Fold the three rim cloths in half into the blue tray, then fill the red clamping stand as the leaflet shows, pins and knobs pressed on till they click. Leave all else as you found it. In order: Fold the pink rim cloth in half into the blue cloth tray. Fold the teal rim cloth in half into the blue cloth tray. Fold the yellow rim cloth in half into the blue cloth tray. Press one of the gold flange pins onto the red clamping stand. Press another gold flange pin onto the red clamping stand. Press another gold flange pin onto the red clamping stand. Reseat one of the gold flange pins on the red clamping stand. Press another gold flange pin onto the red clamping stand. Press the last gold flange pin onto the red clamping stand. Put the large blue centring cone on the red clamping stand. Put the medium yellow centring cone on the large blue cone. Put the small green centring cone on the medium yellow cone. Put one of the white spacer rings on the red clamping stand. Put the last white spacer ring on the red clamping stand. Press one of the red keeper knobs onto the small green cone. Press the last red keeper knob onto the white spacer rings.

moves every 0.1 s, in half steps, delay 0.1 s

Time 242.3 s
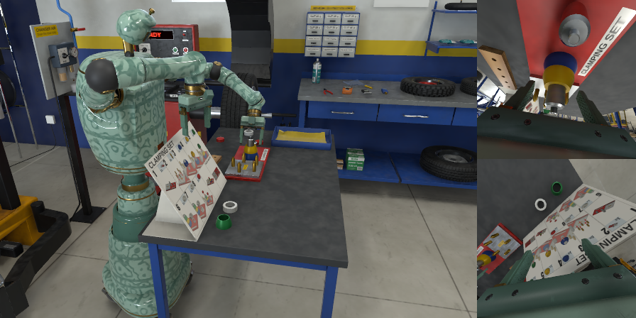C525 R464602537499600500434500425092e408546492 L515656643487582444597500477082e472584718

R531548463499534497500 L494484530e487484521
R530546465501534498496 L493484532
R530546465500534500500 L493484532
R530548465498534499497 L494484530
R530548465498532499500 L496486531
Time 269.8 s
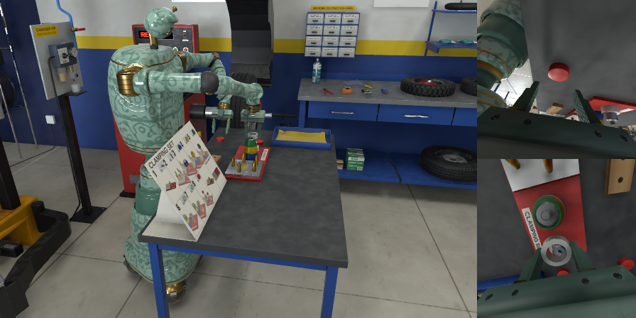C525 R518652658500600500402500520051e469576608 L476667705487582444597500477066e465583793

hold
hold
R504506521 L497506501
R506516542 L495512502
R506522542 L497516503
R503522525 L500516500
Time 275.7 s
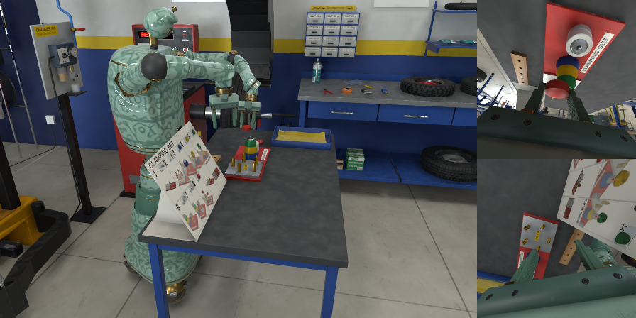C525 R485617594501600501405501470071e430549549 L512643655486582445597501477042e496576750

R486492481 L521502472
hold
hold
hold
R500500500
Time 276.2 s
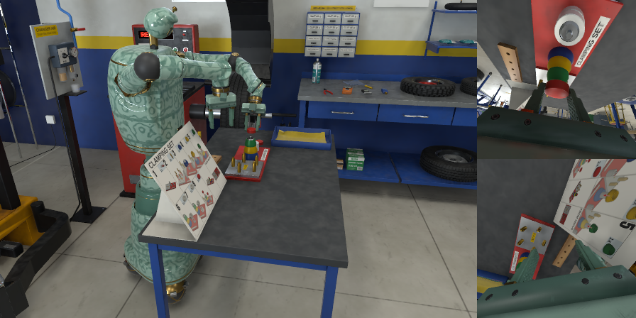C525 R483615590500600500407500463071e426549547 L516643649487582444597500477042e497577744

L500500500
R499500497 L502500501
hold
hold
hold
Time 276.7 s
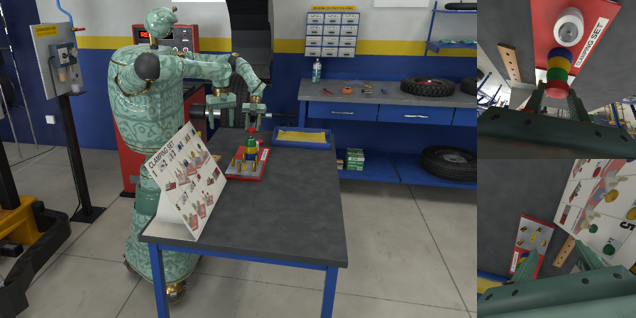C525 R483615590500600500407500463071e426549547 L517643649487582444597500477042e497578744

L495500476
R500500500 L491502455
L489504454
L493504471
L496504488
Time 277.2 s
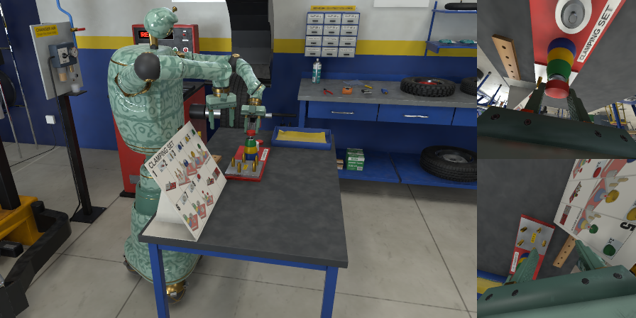C525 R483615590500600500407500463071e426549547 L515644641487582444597500477042e498578738

L499504497
L499506502
L499506502
L500506500
L500506500
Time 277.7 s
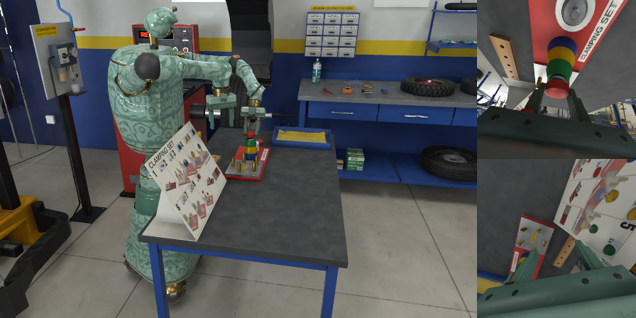C525 R483615590500600500407500463071e426549547 L515646641487582444597500477042e498579736

L499508502
L501510503
L501508503
hold
hold
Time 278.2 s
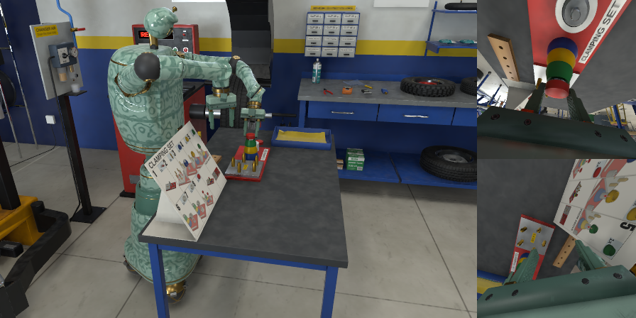C525 R483615590500600500407500463071e426549547 L515647640487582444597500477042e498580736

L501500503
L501504503
L501506503
L501506503
L501508503
L501510503
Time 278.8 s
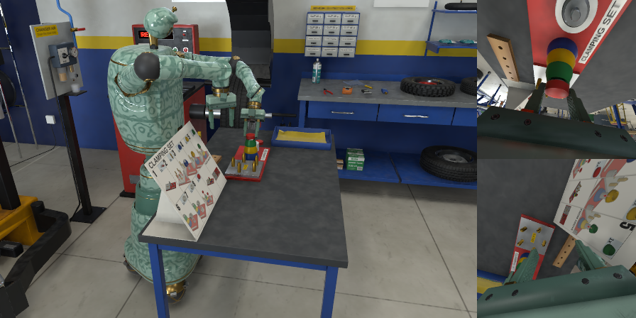C525 R483615590500600500407500463071e426549547 L515648640487582444597500477042e498581736

L501512503
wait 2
L501514503
L501516503
L501518503
L501520503
L501520503
L501522503
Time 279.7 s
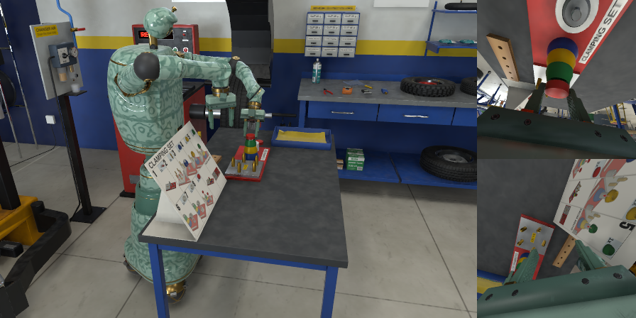C525 R482615590500600500407500463071e426549547 L515648640487581443597500477042e498581736

hold
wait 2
L501518503
L501512503
L501508503
L503502503
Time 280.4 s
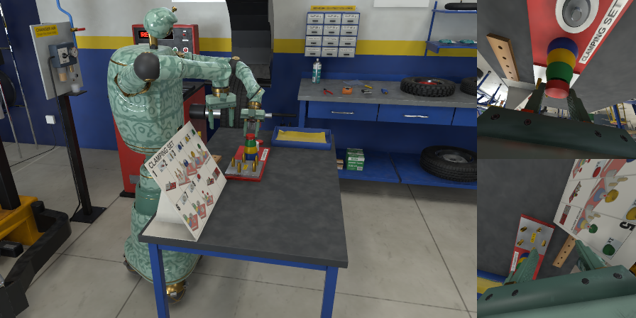C525 R483615590500600500407500463071e426549547 L515648640487581443597500477042e498581736

L503498503
L503494503
L503492503
hold
hold
L501492503
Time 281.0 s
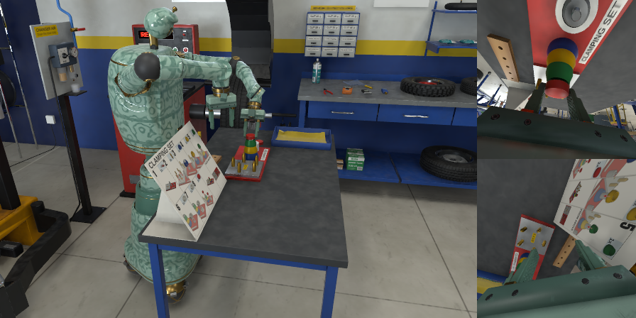C525 R483615590500600500407500463071e426549547 L515648640487582444597500477042e498581736

hold
L500492500
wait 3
L501496503
L501498503500500500522
L499500502
hold
hold
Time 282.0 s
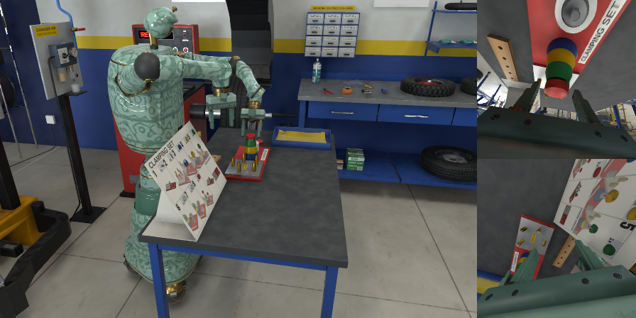C525 R483615590500600500407500463071e426549547 L515648640487582444597500477064e498580736

hold
hold
L500500500
hold
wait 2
L500484515
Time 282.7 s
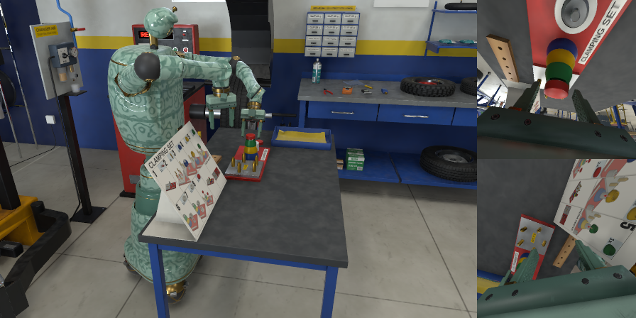C525 R483615590500600500407500463071e426549547 L515648640487582444597500477064e498581735

L506470533
L514474560e493480553
L518492581e489492567
L520510587e484506569
L521524585500500500500e483516562
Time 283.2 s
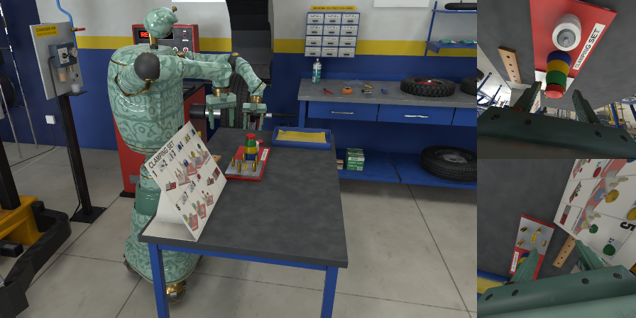C525 R483615590500600500407500463071e426549547 L518644654487582444597500478064e497578745

L519526579
L519530579
L519528579
L519532579
L517538572
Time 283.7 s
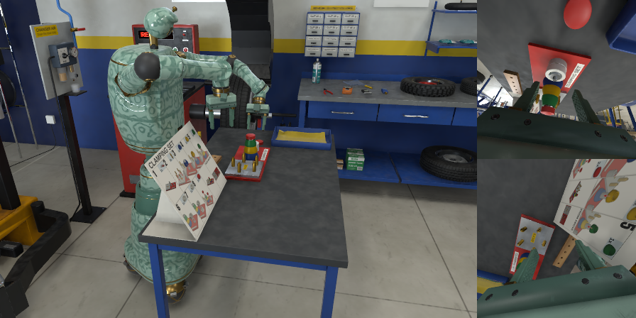C525 R483615590500600500407500463071e426549547 L523652675487582444597500477064e492582760

L517546563
L516552559
L515550556
L510542543
L505532528
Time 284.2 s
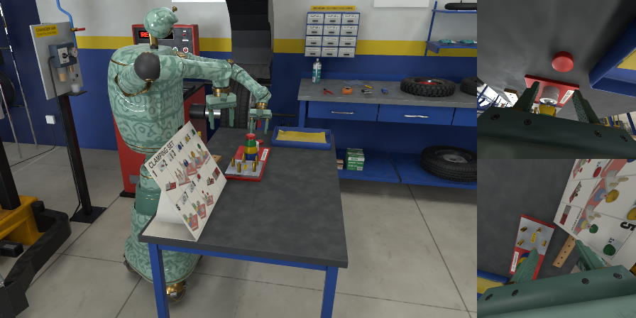C525 R483615590500600500407500463071e426549547 L527664691487582444597500477064e487589767

L504518512
hold
hold
hold
L500520500
L502538501
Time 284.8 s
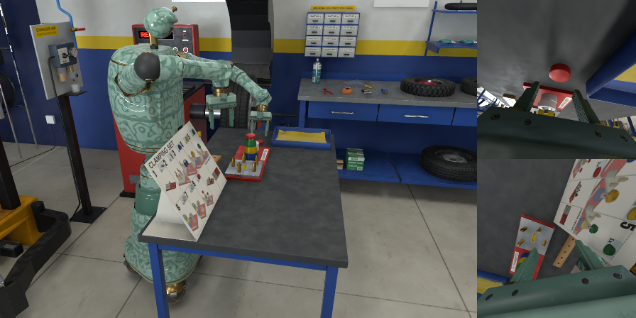C525 R483615590500600500407500463071e426549547 L528667693487582444597500477064e486592768

L502540501
L503526499
L500520500
L498518499
L500512500
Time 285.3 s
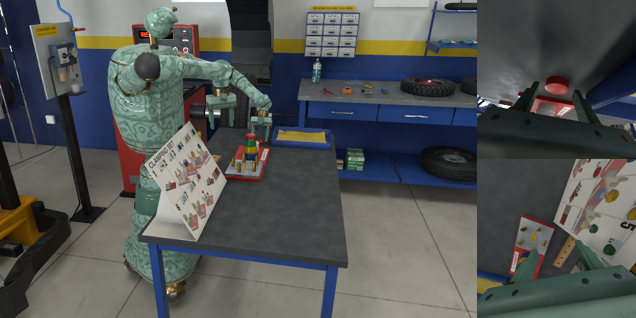C525 R483615590500600500407500463071e426549547 L528675693487582444597500477064e487596765

hold
hold
L498500499500500500460
L498500499500500500460
L500500500498500499460
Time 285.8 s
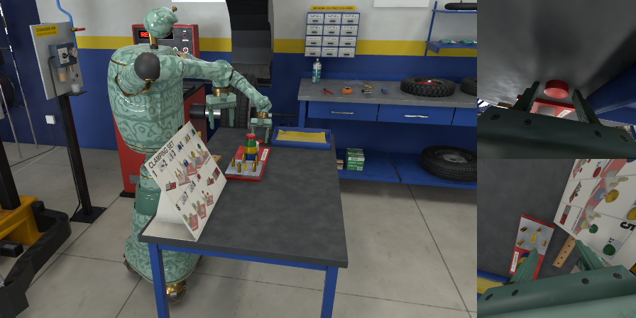C525 R483615590500600500407500463071e426549547 L528677693487582444597500477052e487597764

L500500500500500500490
L500500500500500500490
L500500500500500500490
hold
hold
L500486500
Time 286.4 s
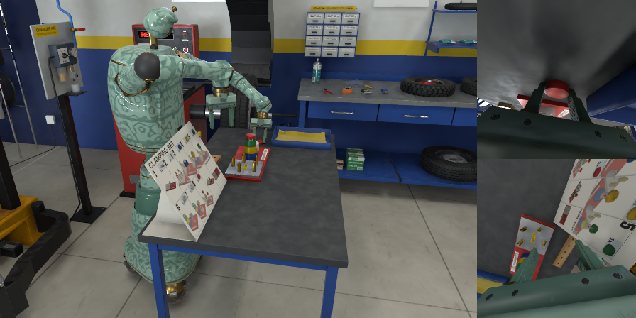C525 R483615590500600500407500463071e426549547 L528677693487582444597500477042e487597764

L499468497
L496442488e503462514
L492428477e507454509
L489436465
L483454454
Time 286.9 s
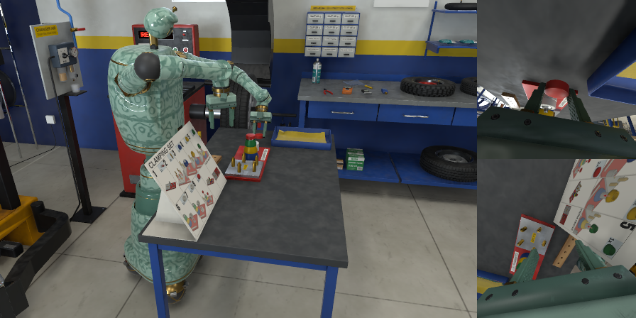C525 R483615590500600500407500463071e426549547 L528665690487582444597500478042e487591767

L479464448500500500500
L479468446
L479478441
L481490438
L487498460
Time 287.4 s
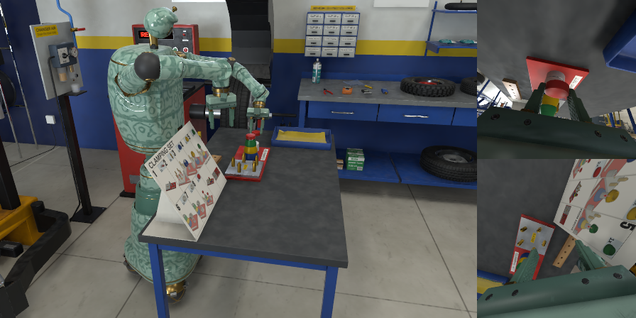C525 R483615590500600500407500463071e426549547 L523657676487582444597500478042e490586762

L494500484
hold
hold
hold
hold
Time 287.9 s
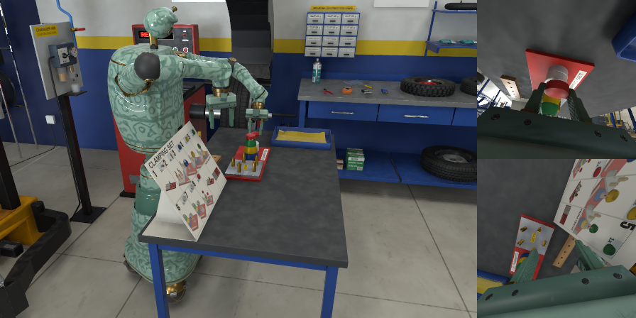C525 R483615590500600500407500463071e426549547 L522657672487582444597500478042e492586759

L493500475
L486502455
L488504456
L494504474
L496504488
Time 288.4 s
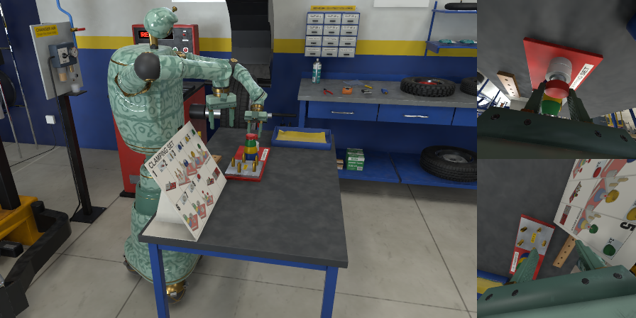C525 R483615590500600500407500463071e426549547 L520658665487582444597500477042e494586754

L499504497
L500506500
L500506500
L498506499
L498504499
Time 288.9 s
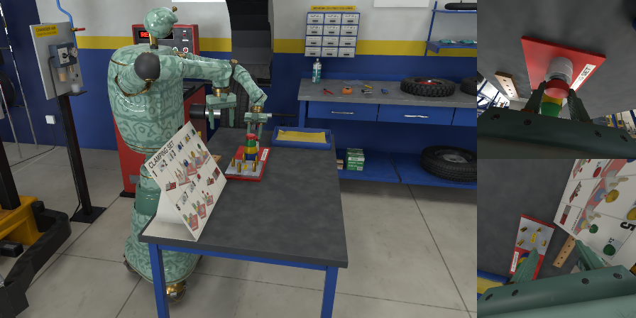C525 R483615590500600500407500463071e426549547 L520660664487582444597500478042e494587753

L499506502
L499504502
L500502500
hold
hold
hold
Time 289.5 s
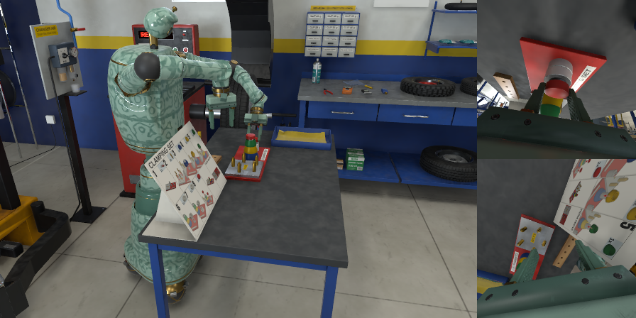C525 R483615590500600500407500463071e426549547 L520661664487582444597500478042e494588753

L497502501
L499506502
L500508500
L500510500
L498512499
L498516499
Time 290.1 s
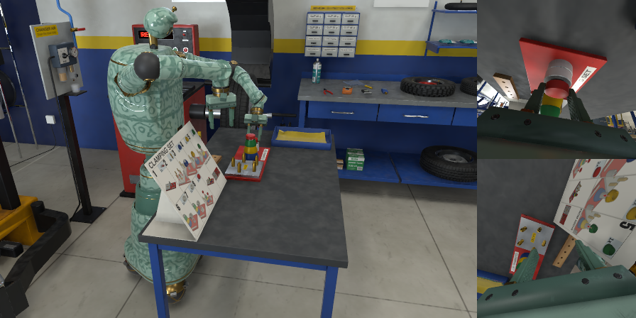C525 R483615590500600500407500463071e426549547 L520662664487582444597500478042e494589752

L498520499
L498522499
L500522500
hold
hold
R503500499 L500518500
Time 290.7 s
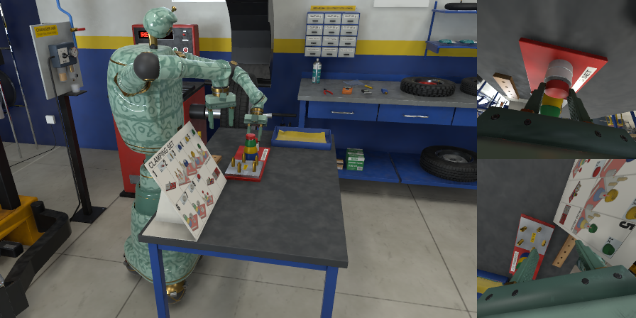C525 R482615590500600500407500463071e426549547 L519662664487581443597500478042e494590752

L500512500
L500508500
L500502500
L499498502
L499494502
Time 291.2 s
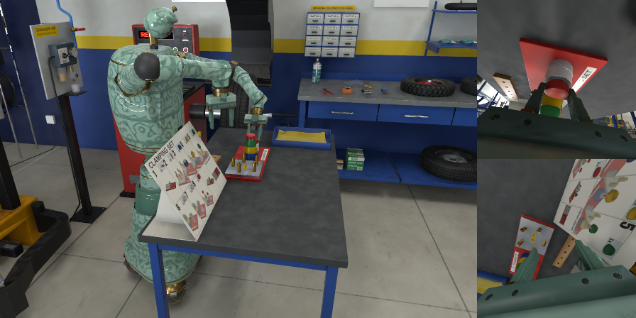C525 R483615590500600500407500463071e426549547 L519662664487582444597500478042e494589752

hold
L500492500
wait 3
L499496502
L499498502500500500527
hold
